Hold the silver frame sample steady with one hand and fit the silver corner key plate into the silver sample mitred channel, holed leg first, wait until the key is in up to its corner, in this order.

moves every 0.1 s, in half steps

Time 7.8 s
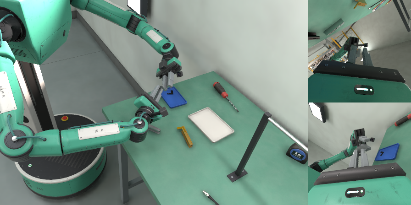C542 R512661448535490593572566480009e403658373 L520663452492516402564425483019e482660589

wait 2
L498498503
hold
L497498500
L495498486499500502500
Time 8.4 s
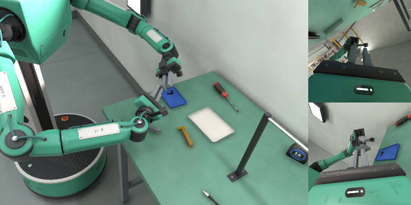C542 R512661449535490593572566480009e403658373 L520663452492516402564425483019e482660589

L492498474
L492498474
L493498482
L494498491
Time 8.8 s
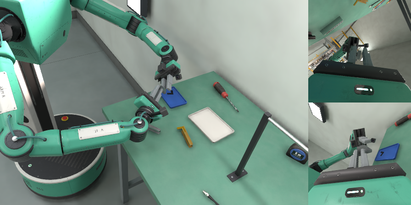C542 R512661449535490593572566480009e403658373 L519663447492516402565426483019e482660585

L496496495
L497496498
hold
hold
L499498502500500500481
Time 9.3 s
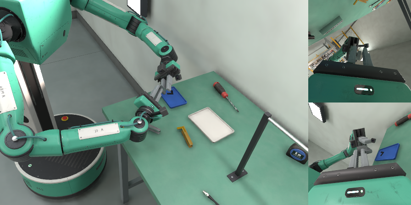C542 R512661449535490593572566480009e403658373 L518663446492516402565426483019e482660584

hold
hold
hold
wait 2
R499498502500500500510
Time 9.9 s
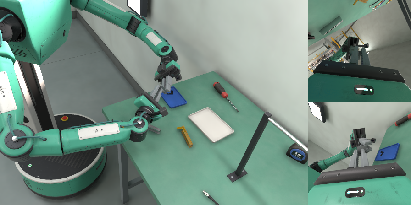C542 R512661449535490593572566480009e403658373 L518663446492516402565426483009e482660584

R499498502500500500504
hold
hold
R495498496
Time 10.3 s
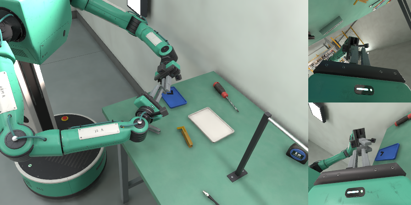C542 R512661449535490593572566480013e403658373 L518663446492516402565426483009e482660584

R492498484
R490498473498496506529 L498498513503502492500
R488502469491490518500 L498500533509506474500e508476526
R488504463484486531500 L487504550516512455500
